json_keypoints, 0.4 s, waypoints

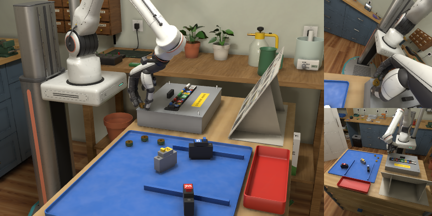R 412 -166 95, -1 -2 -100, -90 44 0, 30, tips 22 41 177, 34 91 178, 9 92 178, -14 57 89, -31 55 79. Base. Camera 953 -1416 599, -32 88 -36, 94 34 -2
{"arm": {"points": [413.1, -164.3, 214.6, 434.3, -177.2, 94.6, 389.7, -155.1, 94.6], "thumb": [21.6, 40.5, 176.9], "index": [33.7, 91.5, 177.8], "middle": [9.1, 91.7, 177.9], "ring": [-14.1, 56.9, 88.6], "little": [-30.6, 55.5, 79.1]}, "base": [0.0, 0.0, 0.000]}

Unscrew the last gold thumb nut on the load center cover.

{"arm": {"points": [413.1, -165.9, 215.7, 423.9, -182.2, 95.7, 401.3, -150.3, 95.7], "thumb": [21.6, 46.6, 177.0], "index": [33.7, 87.5, 177.8], "middle": [9.1, 86.8, 178.0], "ring": [-14.2, 57.0, 93.4], "little": [-30.4, 55.9, 85.0]}}
